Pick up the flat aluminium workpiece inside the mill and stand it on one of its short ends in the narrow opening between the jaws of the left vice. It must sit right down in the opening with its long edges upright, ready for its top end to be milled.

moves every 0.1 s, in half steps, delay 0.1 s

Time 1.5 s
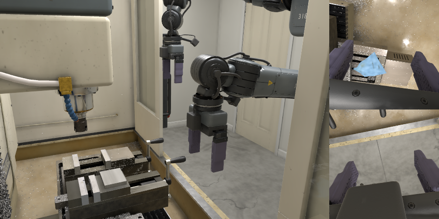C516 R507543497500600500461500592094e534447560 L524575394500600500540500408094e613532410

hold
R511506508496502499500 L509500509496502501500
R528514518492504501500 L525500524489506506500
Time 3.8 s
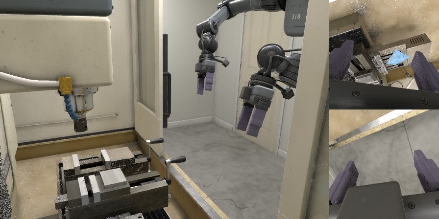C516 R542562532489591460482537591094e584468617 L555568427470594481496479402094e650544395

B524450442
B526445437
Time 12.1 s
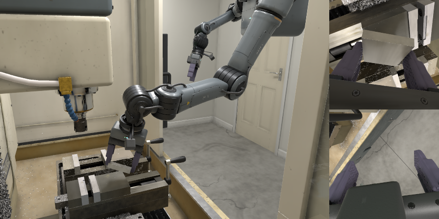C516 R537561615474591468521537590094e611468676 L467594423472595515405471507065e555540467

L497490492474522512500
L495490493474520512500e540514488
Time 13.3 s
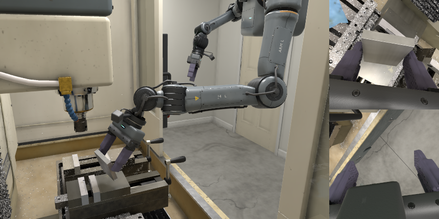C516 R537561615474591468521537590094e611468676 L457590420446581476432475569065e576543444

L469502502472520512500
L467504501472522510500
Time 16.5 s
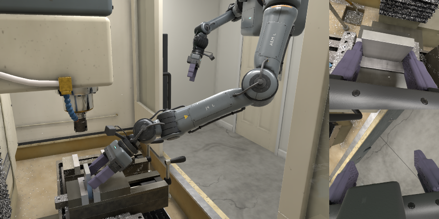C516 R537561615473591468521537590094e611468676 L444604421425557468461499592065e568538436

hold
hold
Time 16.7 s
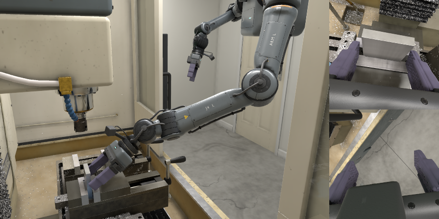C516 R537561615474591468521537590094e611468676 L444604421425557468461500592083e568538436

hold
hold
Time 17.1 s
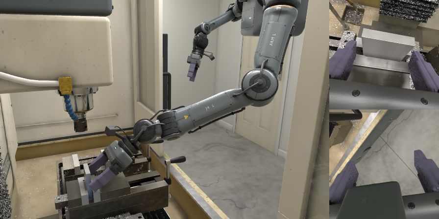C516 R537561615474591468521537590094e611468676 L444604421425557468461499592085e568538436

L556462520
L567450528
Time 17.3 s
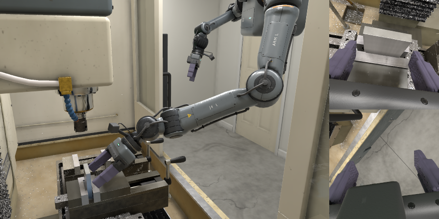C516 R537561615474591468521537590094e611468676 L447602423425558468461499592085e573538434

L572446531e577496473
L571446528e570494478
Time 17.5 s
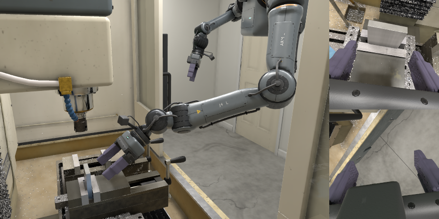C516 R537561615474591468521537590094e611468676 L455596426425558468461499592085e581538430

L555456522
L538468516
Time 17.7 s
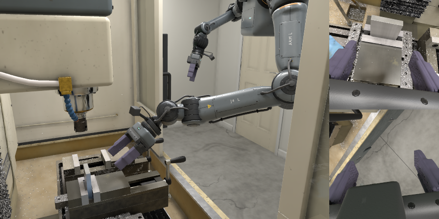C516 R537561615474591468521537590094e611468676 L463590429425558468461499592085e589537428

L519484509
L506496503
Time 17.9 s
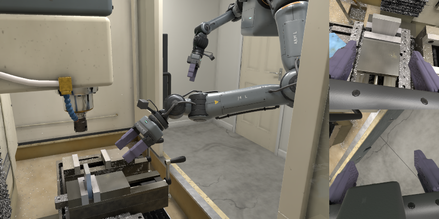C516 R537561615474591468521537590094e611468676 L467586431425558468461499592085e593536426

hold
hold
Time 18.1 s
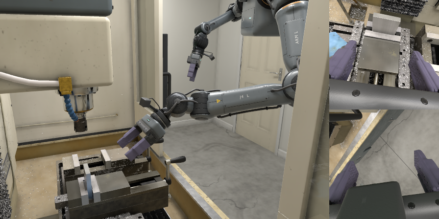C516 R537561615474591468521537590094e611468676 L468586431425558468461499592085e594536426

L500500500
hold
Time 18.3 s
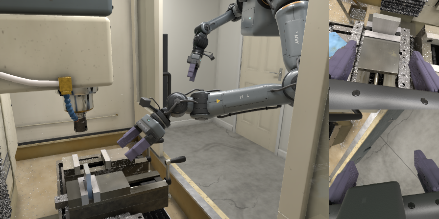C516 R537561615474591468521537590094e611468676 L468586431425557468461499592085e594536426

hold
hold
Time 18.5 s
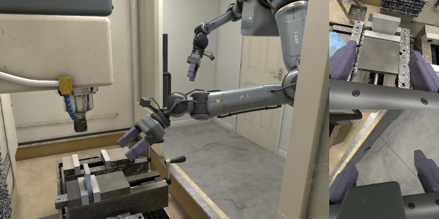C516 R537561615474591468521537590094e611468676 L468586431425557468461499592085e594536426

hold
hold
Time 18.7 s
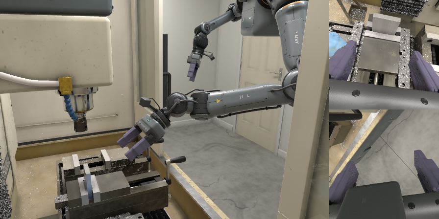C516 R537561615474591468521537590094e611468676 L468586431425557468461499592085e594536426

done
